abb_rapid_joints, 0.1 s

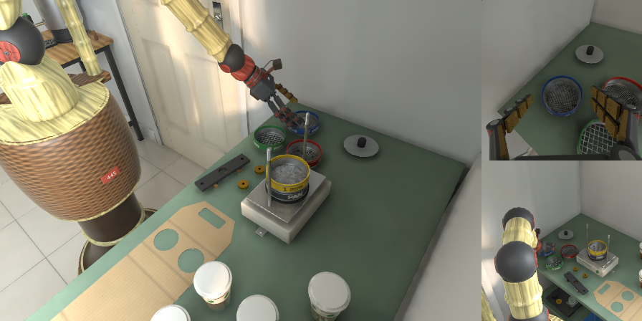R joints -49 11 76 60 47 -16 146, 549 509 67, 60 38 -70, 54 -84 0, 118. Torso joints 246. Base. Camera 943 -265 675, -47 56 -69, 81 59 -7
MoveAbsJ [-48.8,11.0,76.0,59.5,46.8,-16.0,145.7], vmax, fine, tool0;
g_MoveTo 117.6;
Set_torso [246.0];
Set_base [0.0,0.0,0.0];

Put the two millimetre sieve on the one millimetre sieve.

MoveAbsJ [-48.4,15.0,76.7,54.9,45.3,-16.0,146.9], vmax, fine, tool0;
